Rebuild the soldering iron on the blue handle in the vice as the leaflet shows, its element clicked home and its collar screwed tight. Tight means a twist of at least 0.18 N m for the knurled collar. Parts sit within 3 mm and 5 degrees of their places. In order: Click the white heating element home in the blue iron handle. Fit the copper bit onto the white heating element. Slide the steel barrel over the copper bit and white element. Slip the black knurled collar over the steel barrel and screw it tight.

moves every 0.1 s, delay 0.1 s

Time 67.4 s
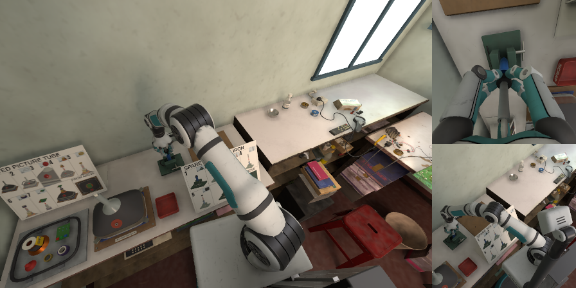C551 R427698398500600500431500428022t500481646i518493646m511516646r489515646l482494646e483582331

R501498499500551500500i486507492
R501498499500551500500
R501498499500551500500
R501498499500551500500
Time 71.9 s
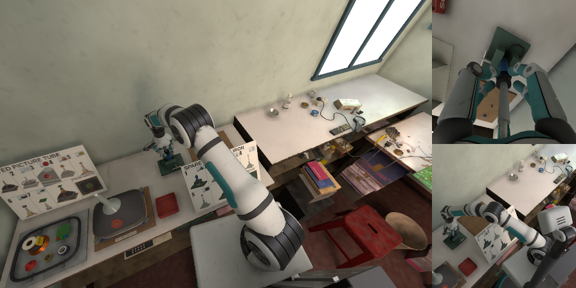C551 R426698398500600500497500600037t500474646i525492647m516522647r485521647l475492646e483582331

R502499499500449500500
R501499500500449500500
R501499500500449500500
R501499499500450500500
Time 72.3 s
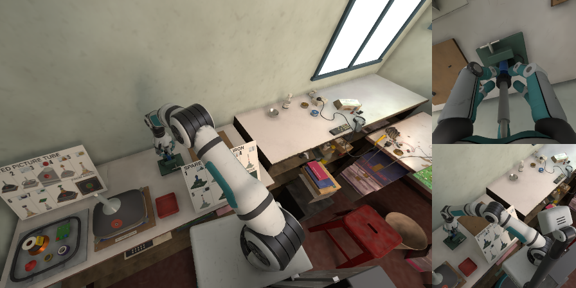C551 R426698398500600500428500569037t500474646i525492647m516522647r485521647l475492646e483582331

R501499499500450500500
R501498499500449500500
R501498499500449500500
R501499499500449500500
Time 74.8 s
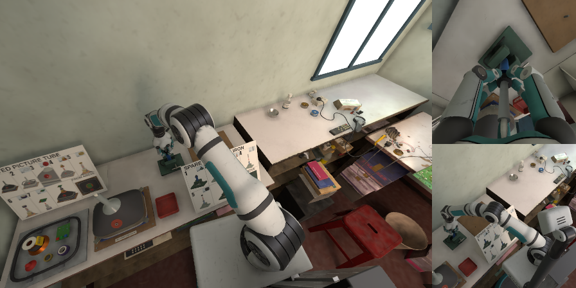C551 R426698398500600500519500402025t500480647i520493648m513516648r488517647l481494648e483582331

R501499499500550500500t500511494i485506491m490488491r507488492l514504491
R501498499500550500500t500511494i485506491m489487491r508488492l515504491
R501499499500551500500l514504492
R501498499500551500500i485505492m490488492r508489493
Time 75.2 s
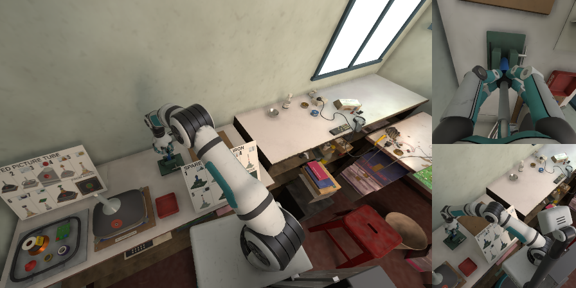C551 R427698398500600500450500414022t500481647i519494646m512515647r489515646l483494646e483582331

R501498499500551500500
R501498499500551501500
R501498498500551501500
R501498498500551500500
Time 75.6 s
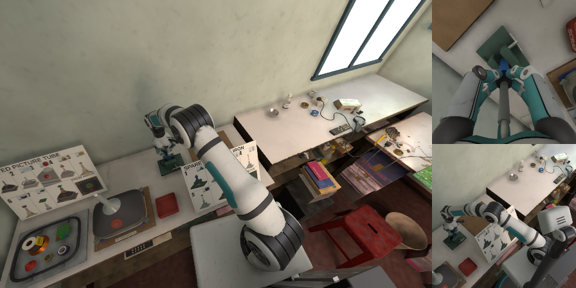C551 R427698398500600500404500474022t500481646i519494646m512515647r489515646l483494646e483582331

R501498499500550500500
R501498499500550500500
R500498499500551500500
R500498499500551501500
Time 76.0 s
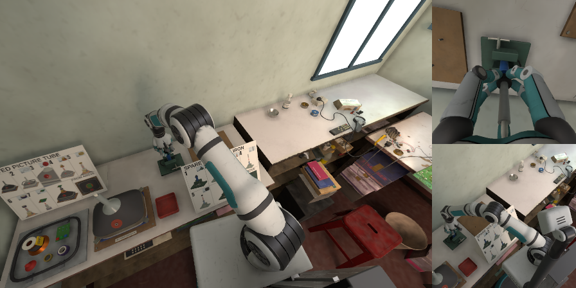C551 R427698398500600500412500548022t500481646i519494646m511515647r489515646l482494646e483582331

R500498499500551501500
R500498499500551500500
R500498499500551500500
R500498499500551501500
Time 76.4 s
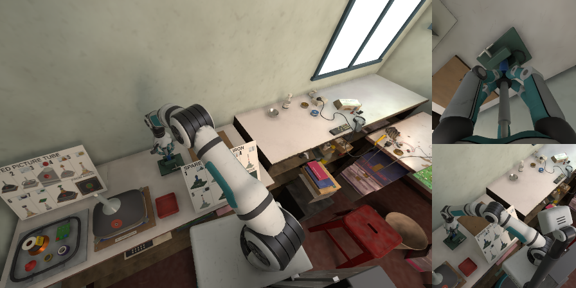C551 R427699398500600500471500596022t500481646i519494646m511515647r488515646l482494646e483582331

R501498499500551501500
R501498499500551500500
R500498499500550500500
R500498499501550500500
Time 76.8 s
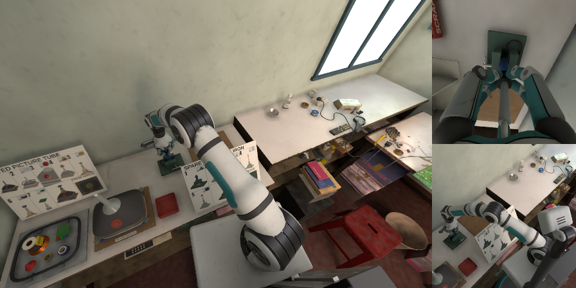C551 R427699398500600500546500589022t500481646i519494646m511516647r488516646l482494646e483582331

R501498499501551500500
R501498499500551501500i486504492m491486491r508488492l515504491
R501498499500551501500
R501498499500551500500
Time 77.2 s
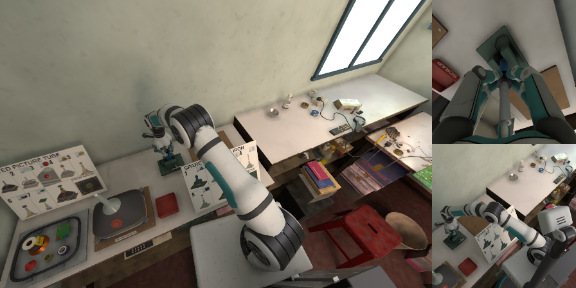C551 R427699398500600500595500532022t500481646i519494646m511516647r488516646l482494646e483582331

R501498499500550500500
R501498500500544500500
R501498500500535500500
R501498499500522500500
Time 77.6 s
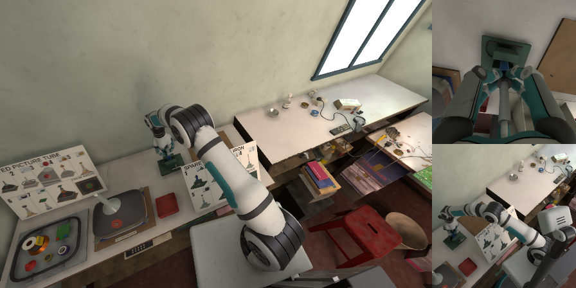C551 R427699398500600500592500460022t500481646i519494646m512515647r489515646l483494646e483582331

Rt500509496i488503494m492490493r506491495l511503494
Rt500508497i490503495m492491494r505492496l510502495
hold
Rt500508496
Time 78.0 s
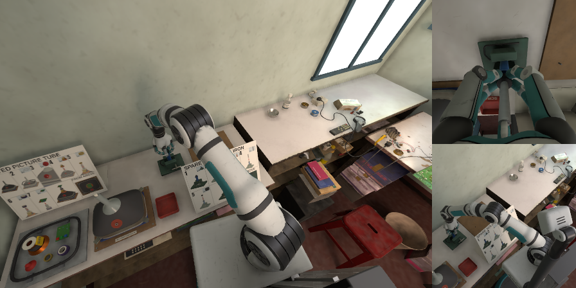C551 R427699398500600500582500443023t500481647i519494646m512515647r489516646l482494646e483582331

hold
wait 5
Rt500505498i494502497m496494497r503495497l506501497
R502498499500498500500t500501500i499500500m499499500r501499500l501500500
R502498499500496500500t500499500i501500500m500501500r500501500l499500500
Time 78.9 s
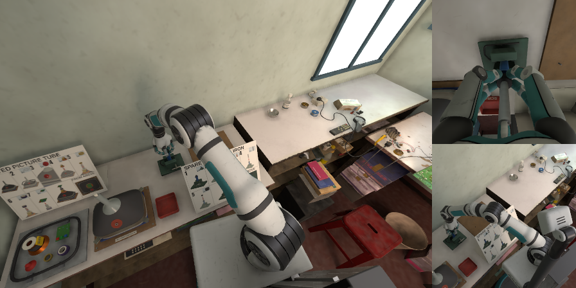C551 R427699398500600500583500444023t500481647i520494647m512516647r488516646l482494646e483582331

R501498499500493500500r500501500
R501499499500485500500t500499499i500500499m500501499r499501499l499500499
R501499499500476501500i501499499m501501499
R501499499500464501500t500496500i504498500m503503500r497503500l496499500
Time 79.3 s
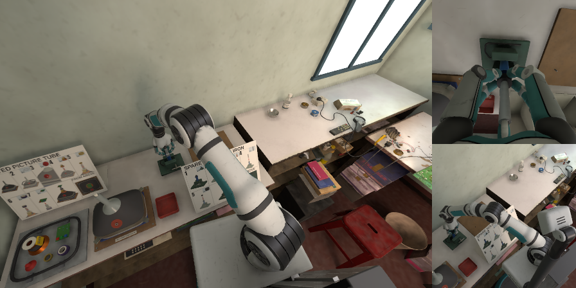C551 R427699398500600500591500459027t500479647i521493647m512518647r488517646l481493646e483582331

R502498500500454500500t500495500i505498500m504504499r497504500l495498500
R502499500500450500500i503499500m503503500
R501499499500449500500m501502500
R501499499500449500500l498500501
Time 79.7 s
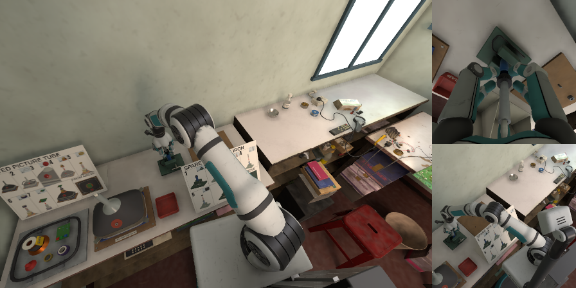C551 R427698398500600500596500527036t500474647i525492646m516521646r485521646l476492646e483582332

R501498499500449500500r500501501
R502499499500449501500
R501499499500449501500
R501499500500450500500
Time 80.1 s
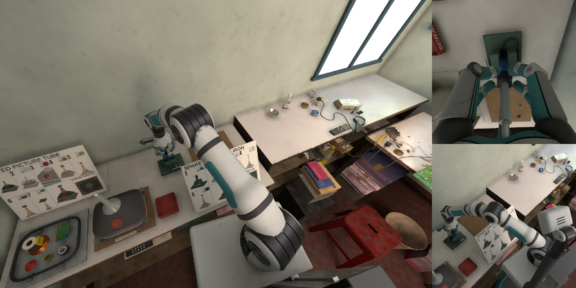C551 R427699398500600500550500587037t500474647i525492646m516522647r484522647l475492647e484582331

R501498500500450500500
R501499499500449500500
R502499499500449500500
R502499499500449500500
